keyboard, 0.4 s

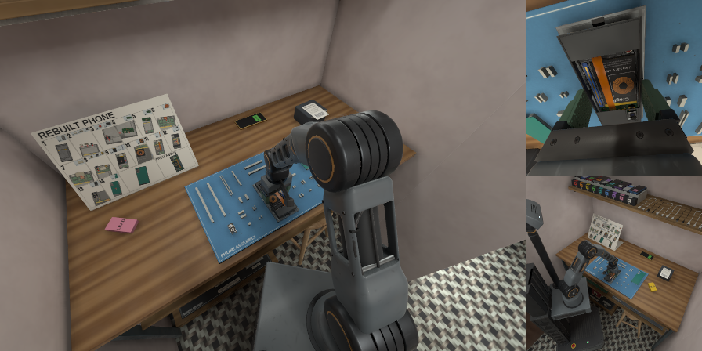R 45 651 415, 0 100 0, -86 0 -52, 77. Base. Head 10 53. Camera 696, 0 80 61, 100 0 0

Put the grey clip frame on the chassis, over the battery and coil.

> f6 z15
